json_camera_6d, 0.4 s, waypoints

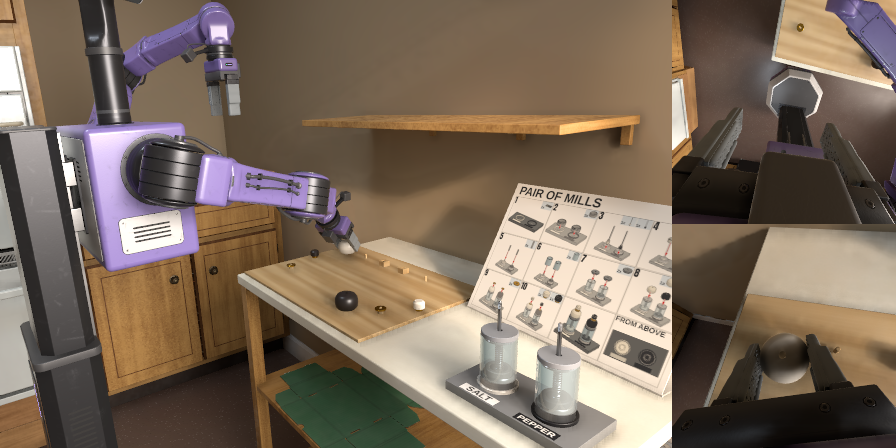R 34 61 1510, 41 56 72, 83 10 -55, 51. L -279 -285 1267, 5 97 24, 60 17 -78, 94. Base. Camera 475, -5 -97 -24
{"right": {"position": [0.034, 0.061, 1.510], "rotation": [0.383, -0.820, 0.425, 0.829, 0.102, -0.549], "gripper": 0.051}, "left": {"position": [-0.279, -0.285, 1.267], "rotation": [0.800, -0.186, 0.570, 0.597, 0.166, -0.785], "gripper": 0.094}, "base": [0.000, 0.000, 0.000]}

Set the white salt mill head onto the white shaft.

{"right": {"position": [0.050, 0.026, 1.403], "rotation": [0.478, -0.786, 0.393, 0.750, 0.131, -0.649], "gripper": 0.040}, "left": {"position": [-0.279, -0.286, 1.266], "rotation": [0.800, -0.187, 0.570, 0.597, 0.167, -0.784], "gripper": 0.094}, "base": [0.000, 0.000, 0.000]}
